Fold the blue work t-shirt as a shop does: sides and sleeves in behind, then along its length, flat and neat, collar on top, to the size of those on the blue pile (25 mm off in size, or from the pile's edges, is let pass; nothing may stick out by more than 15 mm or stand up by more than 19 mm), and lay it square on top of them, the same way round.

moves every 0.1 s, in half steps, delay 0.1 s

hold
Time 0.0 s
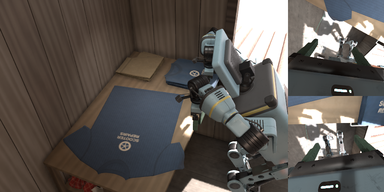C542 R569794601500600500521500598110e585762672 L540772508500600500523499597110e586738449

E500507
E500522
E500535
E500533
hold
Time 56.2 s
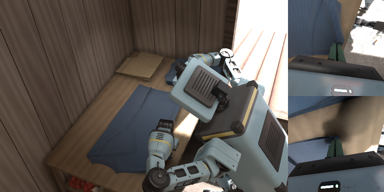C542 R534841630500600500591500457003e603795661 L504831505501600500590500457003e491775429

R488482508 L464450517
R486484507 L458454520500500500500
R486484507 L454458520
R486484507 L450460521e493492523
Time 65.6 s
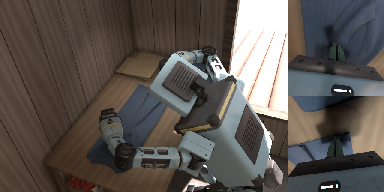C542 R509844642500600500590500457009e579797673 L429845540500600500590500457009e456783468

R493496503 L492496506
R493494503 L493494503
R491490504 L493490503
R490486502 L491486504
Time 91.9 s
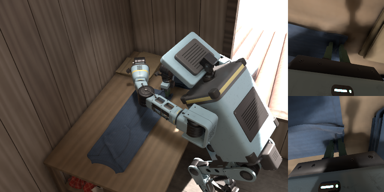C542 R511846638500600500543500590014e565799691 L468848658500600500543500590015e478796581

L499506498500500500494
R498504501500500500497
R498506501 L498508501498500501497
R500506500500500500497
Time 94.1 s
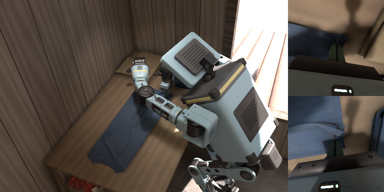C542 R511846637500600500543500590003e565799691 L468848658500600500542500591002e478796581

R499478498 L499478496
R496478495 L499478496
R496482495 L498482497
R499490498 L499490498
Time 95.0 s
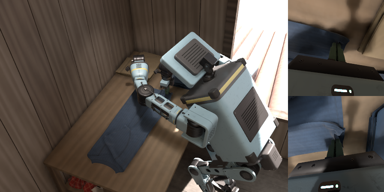C542 R510840637500600500543500590003e564796690 L468843657500600500543500590002e478793581

R501508502 L501508502
R502516503 L502516503
R502520506 L502518506501498502500
R501516504 L502514506
R501508502 L502508503500500500500
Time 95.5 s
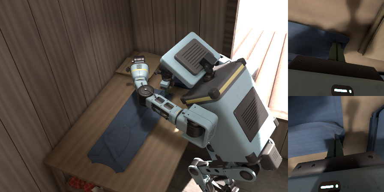C542 R510843637500600500543500590003e564798691 L468845658500600500543500590002e478795581

hold
hold
hold
R499502498500500500540 L499500498500500500540
R499502498500500500540 L498502497500500500540
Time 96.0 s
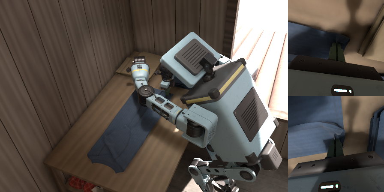C542 R511844638500600500543500590003e565798691 L468846658500600500543500590002e479795582

R499500498502500499540 L498500497500500500540
R498496501500500500533 L499498498500500500534
R500492500500500500500 L500492500
R500488500 L500488500
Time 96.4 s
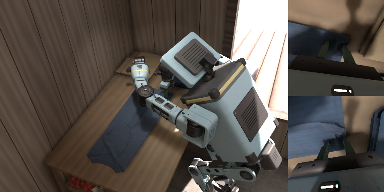C542 R510844637500600500543500590051e564798691 L468846657500600500543500590050e478795581

R505482496 L497480502
R509478496 L491476504
R518478494 L484476509
R524480489 L477480513
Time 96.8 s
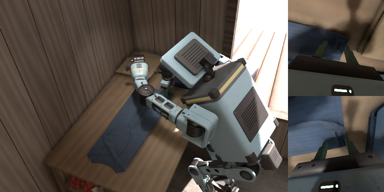C542 R511840637500600500543500590055e564796691 L467843658500600500543500590055e479793582

R526488488 L474488512
R523494490 L477494510
R514498495 L486498505
R505500496 L495500504
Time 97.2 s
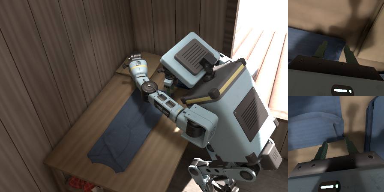C542 R516837635500600500543500590055e566795692 L462840660500600500543500590055e484792587

hold
hold
hold
R499504498 L499504498
R498508497 L498508497
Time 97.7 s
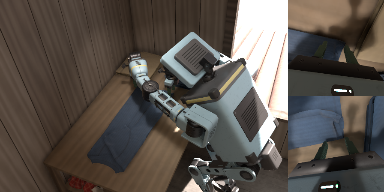C542 R517837634500600500543500590055e566795692 L461840661500600500543500590055e485792588

R498512494 L496510495
R498512494 L496510495
R499510496 L498510497
R498510497 L498510497
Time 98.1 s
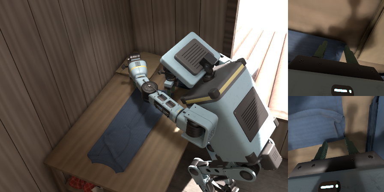C542 R517840633500600500543499590055e565796691 L461842660500600500543500590055e484793586

R498510494 L498510497
R498510494 L498510497
R499510498 L499510498
R500512500 L500512500
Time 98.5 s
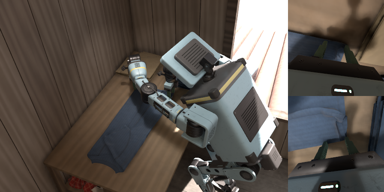C542 R516842632500600500543500590055e564797690 L460844659500600500543500590055e483794586

R501512502 L500512500
R500512500 L500512500
R500512500 L500512500
R500512500 L500512500
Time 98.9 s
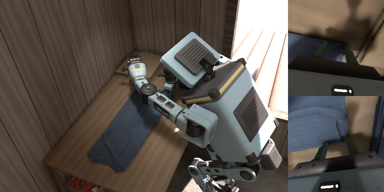C542 R516844632500600500543500590055e564799691 L460846659500600500543500590055e482795585

R500510500 L498510501
R500498500 L500498500
hold
L500496500
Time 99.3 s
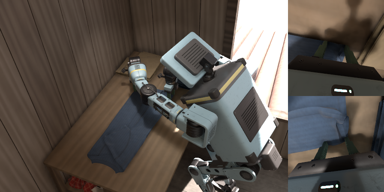C542 R516845632500600500543499590055e564799691 L460848659500600500543500590055e482796585

hold
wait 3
R500504500 L500504500
R500506500 L500508500
R500508500 L498510501
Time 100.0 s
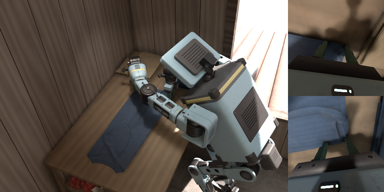C542 R516845632500600500543500590055e564799691 L460847659500600500543500590055e482796585

R500508500 L498510501
R500510500 L500510500
hold
L500510500500500500500
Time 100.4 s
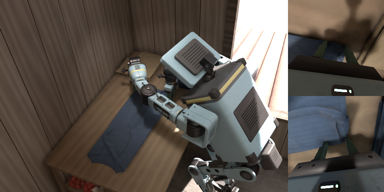C542 R516846632500600501543500590055e564800691 L460848659500600500543500590055e482797585

R500508500
hold
hold
R500508500497500500492 L498510501500500500492
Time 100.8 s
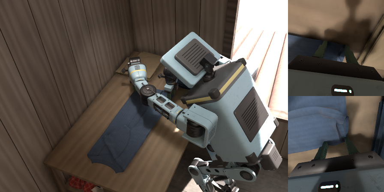C542 R516846632500600501543499590055e564800691 L460848659500600501543499590055e482797585

hold
R500508500500500500492 L500510500499500498492
R500508500500500500492 L500510500497500500492
R500508500499500498492 L500510500498500501492
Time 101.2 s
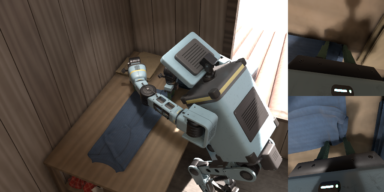C542 R516846632499600501543500590039e565800691 L460848659500600501543499590040e482797585

R500508500499500498492 L500510500500500500492
R499508498499500498492 L499510498499500498492
R499508498499500498492 L499510498499500498492
R500508500499500498492 L498510501498500501492
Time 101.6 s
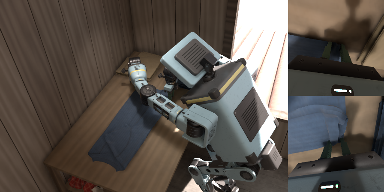C542 R516846632500600500543500590025e565800691 L460848659500600501543499590025e482797585

R500508500500500500492 L498510501498500501492
R500508500500500500492 L500510500500502500492
R500508500499498498492 L500510500500500500492
R500508500499498498494 L500510500500500500494
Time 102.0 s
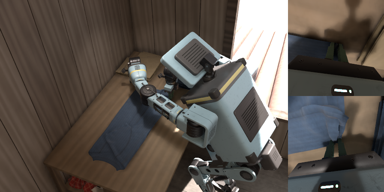C542 R516846632499600501543500590010e564800691 L460848659500600501543499590010e482797585

R500508500499500498496 L500510500500500500496
R500508500499500498497
L498510501499500498497
hold
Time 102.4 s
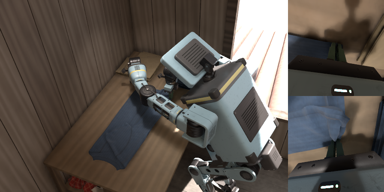C542 R516846632500600500543500590004e564800691 L460848659500600501543499590006e481797584

R500510500500500500497
L500512500
R500508500499500498500
hold
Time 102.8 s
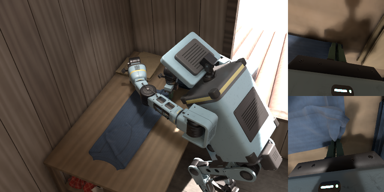C542 R516846632499600501543500590004e564800691 L460848659500600501543499590006e482797585

L498510501
hold
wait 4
L500512500
hold
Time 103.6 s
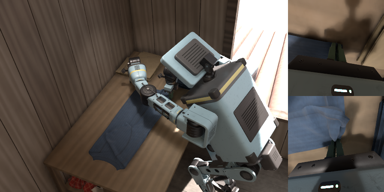C542 R516846632499600500543500590004e564800691 L460848659500600501543499590006e482797585

hold
R500502500 L500504500498500501500
R502492499 L500494500
R500482497499500498500 L499482498497500500500
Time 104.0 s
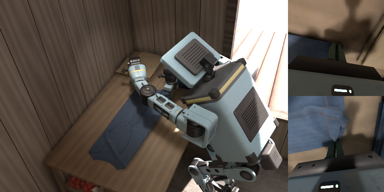C542 R516846632500600500543500590004e564800691 L460848659500600500543500590006e482797585

R499472496499500498500 L498472497
R498466494 L498466494
R497464492 L497464492
R494464492 L496464491
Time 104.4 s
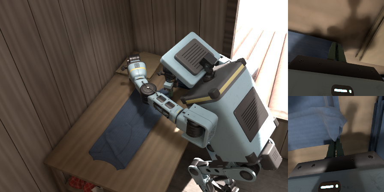C542 R516840631500600500543500590004e564797690 L460842658500600500543500590006e482794585

R496468491 L496468491
R498482494 L497482492
R499494498
L500500500
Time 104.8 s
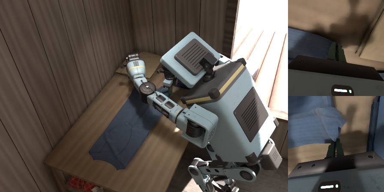C542 R515834630501600500543500590004e562794688 L459837657500600500543500590006e481791584

R500500500
hold
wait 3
R498492494 L499488496
R496480491 L497476492501502502500
